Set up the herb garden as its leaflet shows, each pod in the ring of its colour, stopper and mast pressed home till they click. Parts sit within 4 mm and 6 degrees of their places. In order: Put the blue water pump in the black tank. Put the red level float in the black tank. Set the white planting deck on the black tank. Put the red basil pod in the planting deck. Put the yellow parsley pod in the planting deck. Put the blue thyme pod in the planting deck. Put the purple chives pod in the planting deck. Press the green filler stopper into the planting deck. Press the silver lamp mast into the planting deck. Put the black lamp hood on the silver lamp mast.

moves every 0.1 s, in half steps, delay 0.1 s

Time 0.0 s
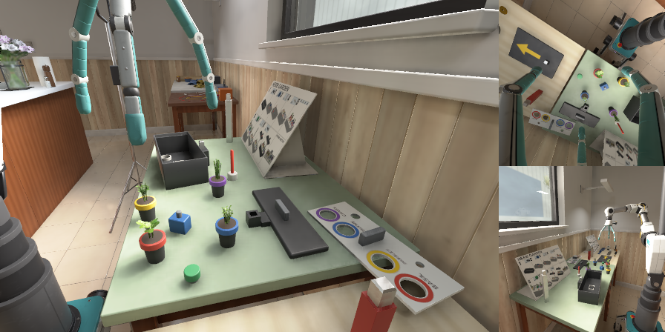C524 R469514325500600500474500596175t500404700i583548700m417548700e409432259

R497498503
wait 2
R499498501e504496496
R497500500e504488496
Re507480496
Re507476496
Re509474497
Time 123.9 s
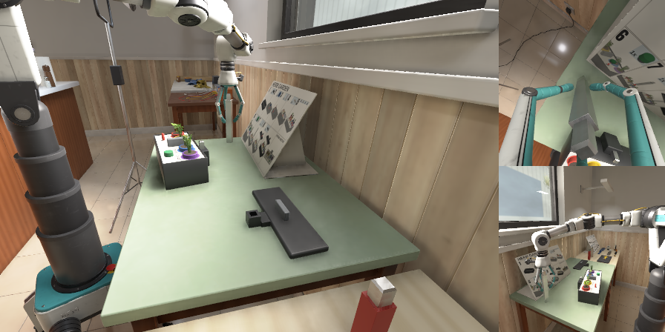C524 R477563518500600500532500405040t500473700i523513700m477514700e458466433

hold
R497498500499502499500
hold
hold
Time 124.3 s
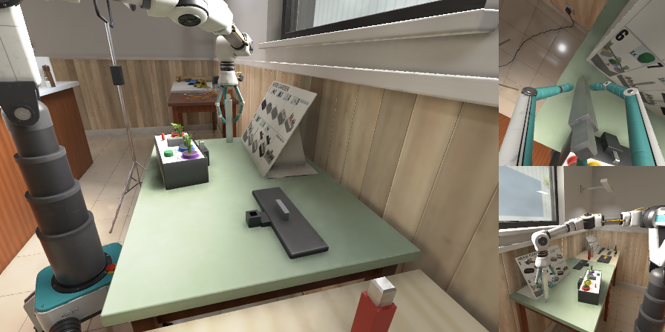C524 R477563517500600500532500405040t500474700i523513699m477514700e458466433

hold
hold
hold
hold
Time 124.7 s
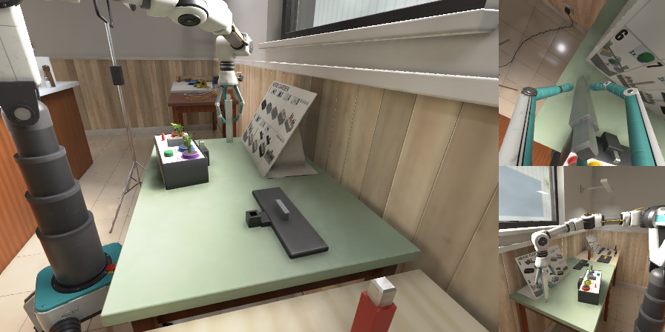C524 R477563517500600500532499405040t500474700i523513699m477514700e458466433

hold
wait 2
Rt500505500i496498500m504497500
R497500500
Rt500505500i496498500m504497500
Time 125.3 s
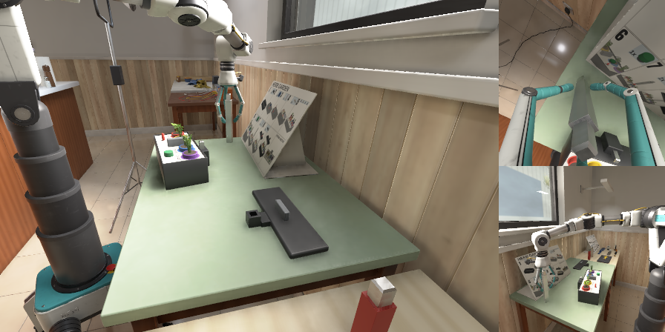C524 R477563517500600500532499405038t500475700i522513699m478513699e458466433

Rt500505500i496497500m504498500
Rt500505500i496497500m504498500
Rt500501500i496498500m501500500
Rt500507498i493496498m508495498
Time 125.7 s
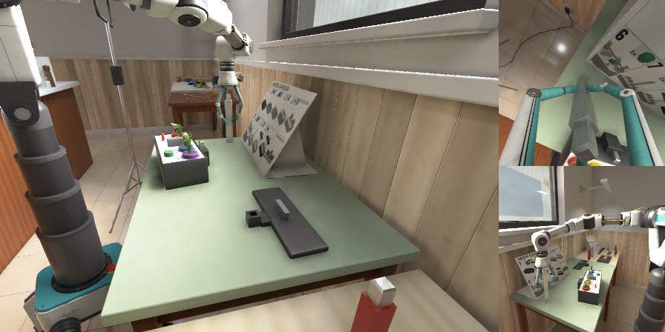C524 R477563518500600500532499405027t500481700i517510700m482511700e458466433

Rt500520493i477487490m524486490
Rt500531487i464479481m537478481
Ri466480482
R496486499t500527489i467480483m535477482
R494468494500498500500m535476481
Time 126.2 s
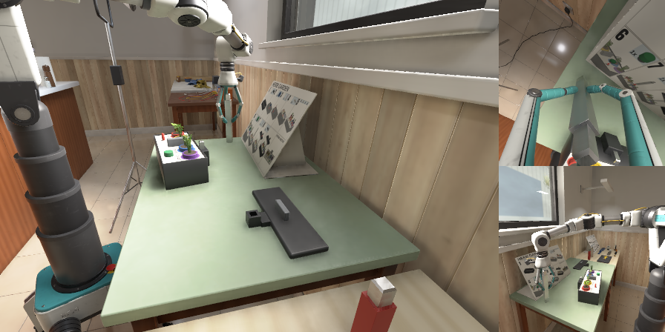C524 R477563517500600500532499405021t500485698i514509698m484511699e458466433

R489446477501494499500
R481430449500486500500e532442438
R473422415500476500500t500528489i465480482m536474481
R465422386500470500500t500531487i461478479m540472477
